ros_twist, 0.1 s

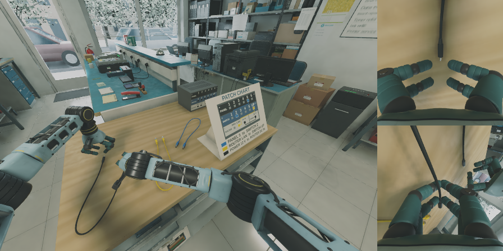R 483 274 891, 51 55 -66, 14 71 70, 0, tips 18 -3 132, 19 7 132, -19 9 131, -19 -9 131. L 564 437 868, 0 0 -100, -31 95 0, 23, tips 19 19 109, 19 -20 109, -19 -19 109, -19 20 109. Base. Camera 141 5 1358, 80 2 -60, 2 -100 0

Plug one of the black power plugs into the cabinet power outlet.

right_twist: {linear: {x: 0.000, y: 0.000, z: 0.000}, angular: {x: 0.00, y: 0.00, z: 0.00}}
right_gripper: {position: 0.000}
right_thumb: {thumb_x: 0.000, thumb_y: 0.000, thumb_z: 0.000}
right_index: {index_x: 0.000, index_y: 0.000, index_z: 0.000}
right_middle: {middle_x: 0.000, middle_y: 0.000, middle_z: 0.000}
right_ring: {ring_x: 0.000, ring_y: 0.000, ring_z: 0.000}
left_twist: {linear: {x: -0.003, y: 0.001, z: -0.083}, angular: {x: 0.02, y: 0.00, z: 0.02}}
left_gripper: {position: 0.023}
left_thumb: {thumb_x: 0.000, thumb_y: 0.000, thumb_z: 0.000}
left_index: {index_x: 0.000, index_y: 0.000, index_z: 0.000}
left_middle: {middle_x: 0.000, middle_y: 0.000, middle_z: 0.000}
left_ring: {ring_x: 0.000, ring_y: 0.000, ring_z: 0.000}
cmd_vel: {linear: {x: 0.000, y: 0.000}, angular: {z: 0.00}}
